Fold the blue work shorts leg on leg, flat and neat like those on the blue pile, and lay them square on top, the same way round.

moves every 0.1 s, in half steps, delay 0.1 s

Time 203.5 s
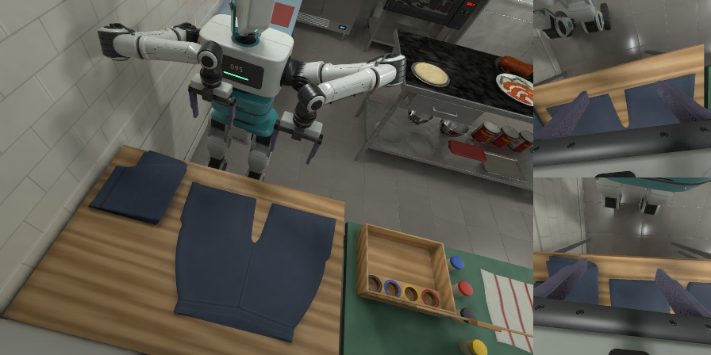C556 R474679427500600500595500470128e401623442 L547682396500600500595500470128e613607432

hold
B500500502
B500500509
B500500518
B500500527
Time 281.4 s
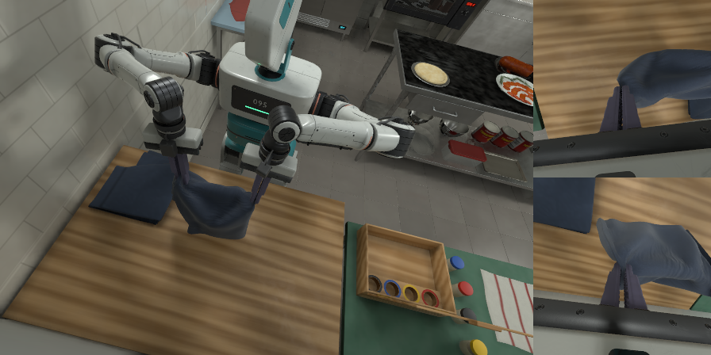C556 R463661347506598483599492489007e411613414 L514660336488598485403492521003e595608359

B498500489
B497500478
R497498503 L497498503 B495500467
B494500458
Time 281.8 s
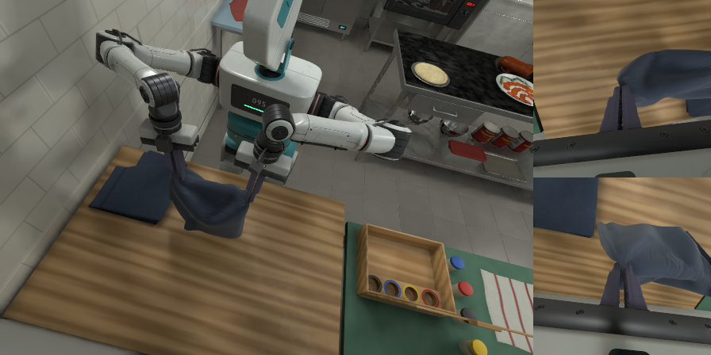C556 R455661354504598482598492481007e409613423 L505660339487598486405491529003e589608356

B493500449
B492501441
B490501435
B489501430
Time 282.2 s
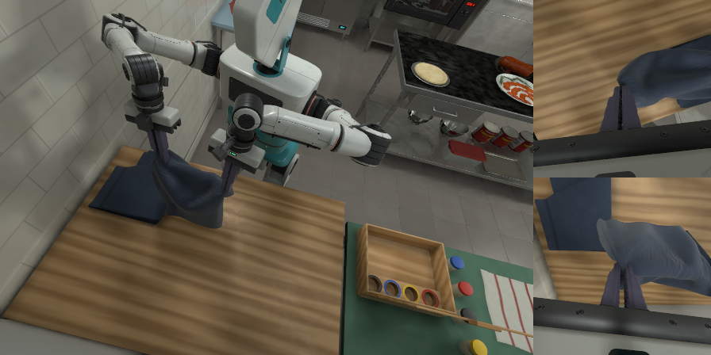C556 R439661373501598482593492463007e407613447 L485660348485598489412492546003e572608350

R500498503 L498498501 B489500426
L498500501 B489501424
R499500501 B489501423
R500500500500502500500 B490501424
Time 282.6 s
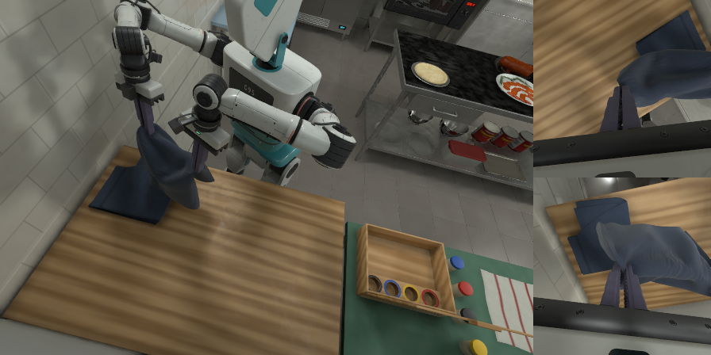C556 R425661397497598482583492445007e411613480 L466660363483598492423492563003e548608346

B490501427
B490501432
B491500437
B492500443
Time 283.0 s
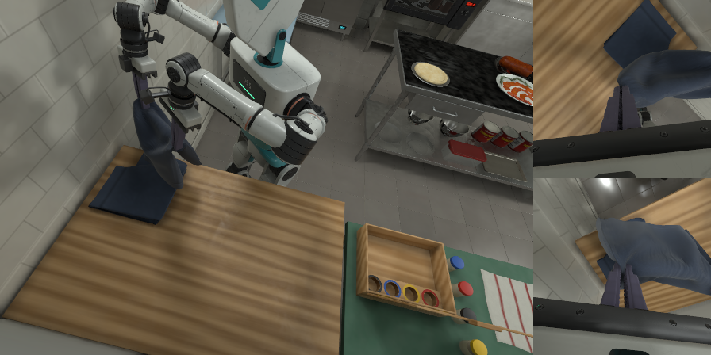C556 R417661424493598483569492428007e420613508 L450660382481598496439492578003e526608348

B493500451
R501498498 L501498498 B494500461
B496500471
L501500496500500500500 B497500481
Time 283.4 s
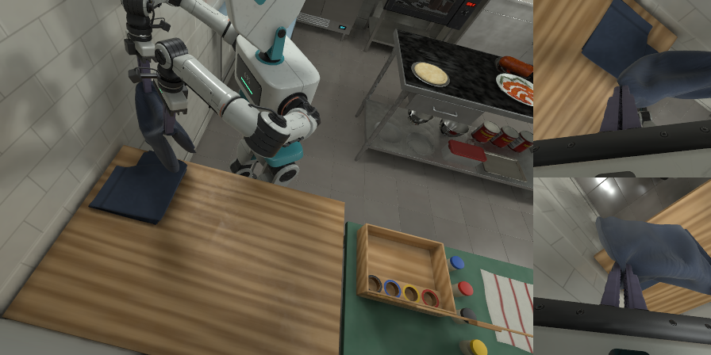C556 R415661440491598484559492420007e429613524 L442660395481598498449492586003e513608351

R501500498500500500500 L501500498 B499500491
R501500498 L503500499
hold
hold
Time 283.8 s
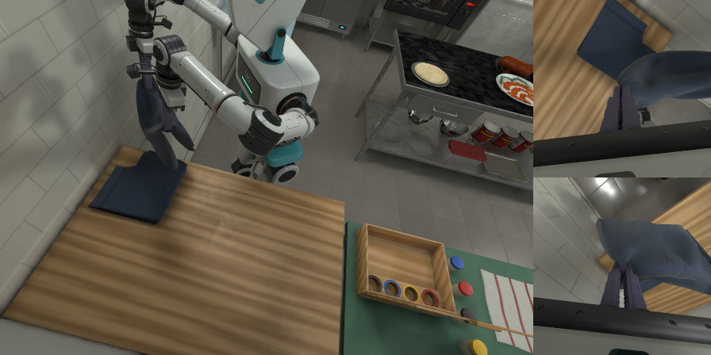C556 R415661442491598484558492419007e430613525 L441660396481598498450492586003e512608351

hold
hold
hold
hold
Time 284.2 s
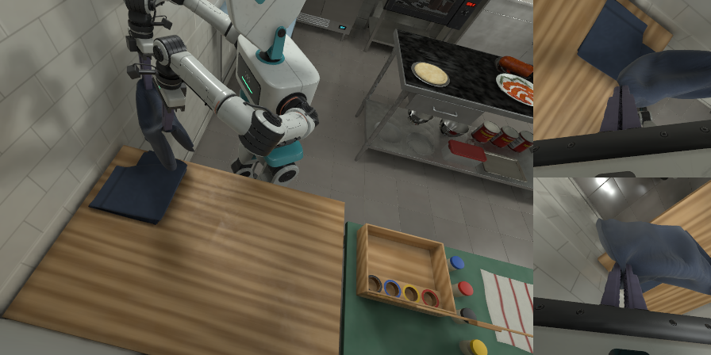C556 R415661442491598484558492419007e430613525 L441660396481598498450492586003e512608351

R499498497499504502500 L495500496499504502500
R498498493499506504500 L490500492497506501500
R499498491499508504500 L485498488497508503500
R496498492497508503500 L482498485496508505500
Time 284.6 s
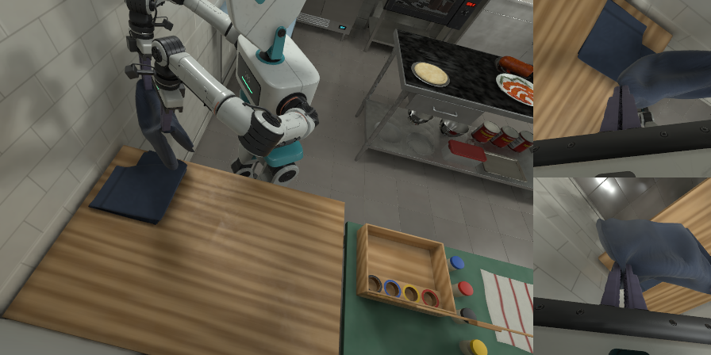C556 R415661441488598484555493417007e431613524 L439660395480598498454492588003e512608351

R493496489496510505500 L479496482498510506500
R492496487497512508500 L476496477497512508500
R490496481497514509500 L469496472497514509500
R488496479497514509500 L463498468494514511500
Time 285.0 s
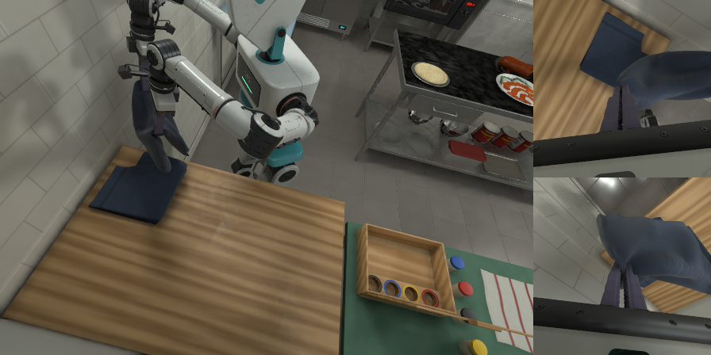C556 R413660437481597482547493412007e431611523 L433660389473596498464492593003e512610350

R485496476496516511500 L457498466494516511500
R481496474495518513500 L454496463496518511500
R482496473495518513500 L452496462497518514500
R483496471495520513500 L449496463497518516500
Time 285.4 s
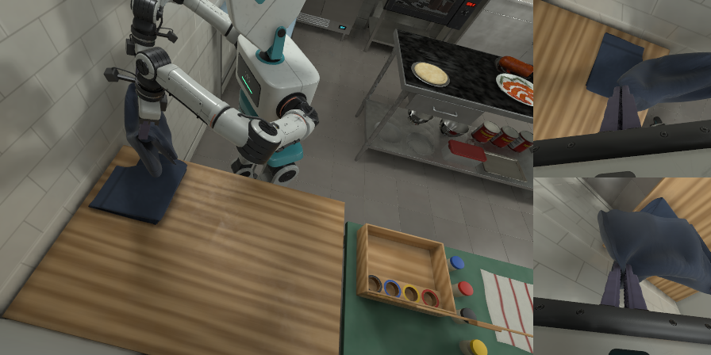C556 R409659432471594483537494407007e432609518 L423659382466594499475492597003e511614348

R482498473495520513500 L447496464497518516500
R481498474497518514500 L448498467497518516500
R481496476497516514500 L451498470497518514500
R479496480497516514500 L454498475497516514500
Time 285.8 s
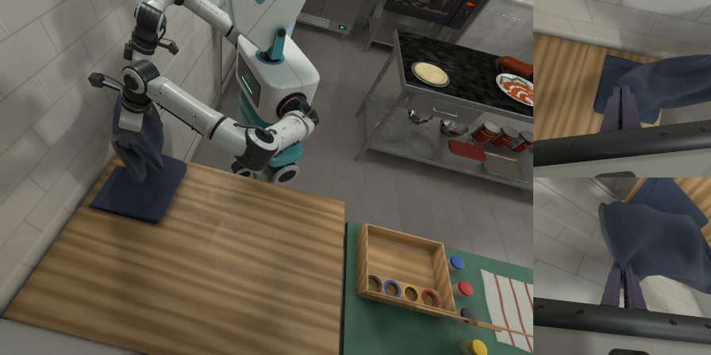C556 R405659425458590486523495403007e433607510 L411659373455589503492492599003e510618347

R478498484497516514500 L452498481498514516500
R477500486499514515500 L450498485498514516500
R475500487498514516500 L448500484499514515500
R471500486498516516500 L446502485498514516500
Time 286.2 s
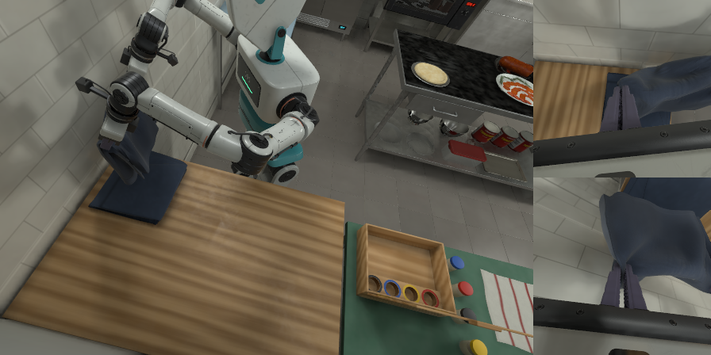C556 R399659422446584490512496401007e435606504 L399659370446584508503493600003e507622347

R470502488500516517500 L443502488500516517500
R470504488501514515500 L443502488500514517500
R470502489501512515500e511496468 L446502490500512517500
R472502490501512515500 L447502494501512515500
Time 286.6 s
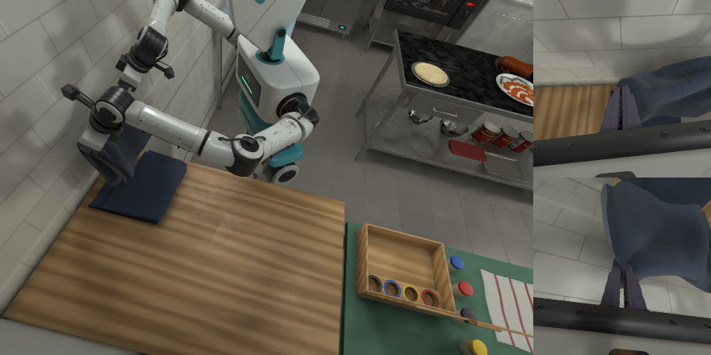C556 R393660420438578497503498400007e437605497 L388660368438577514514494599003e502627349

R473502493501512515500 L451502494502512513500
R475504493502510513500 L457502496502510513500
R479502495502508511500 L463502498502508513500
R482502498501506509500 L471502498502506511500
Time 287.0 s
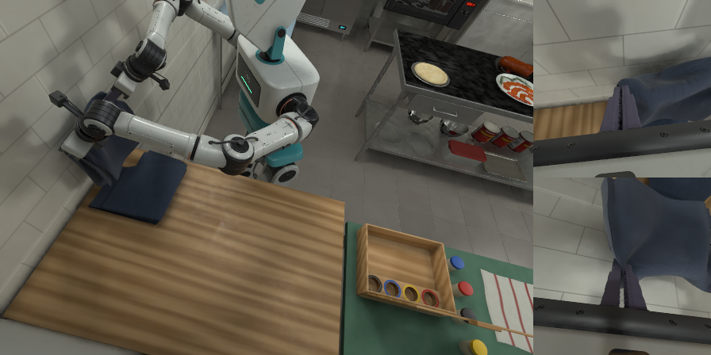C556 R387661418430571503495499400007e438606491 L378661367432571520522494597003e497632352

R485502499500504506500 L479502499501504509500
R488502498500504506500 L483502500500502506500
R492502499500504506500 L487502500501502504500
R494502500501502504500 L489502500501502504500
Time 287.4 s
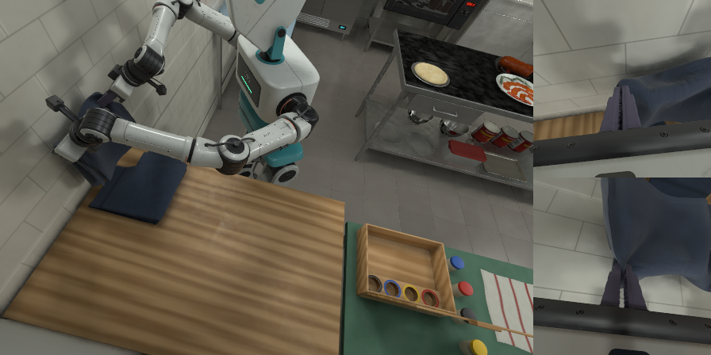C556 R384661418427568505492499400007e439607489 L374661366430567522525494597003e495634354

R497502501
R499500502
hold
hold
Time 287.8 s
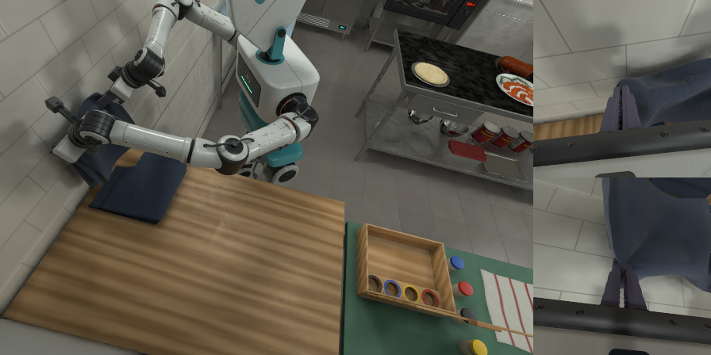C556 R384662418426568505492499400007e439607489 L373662367429567522525495597003e494634354

hold
hold
hold
hold
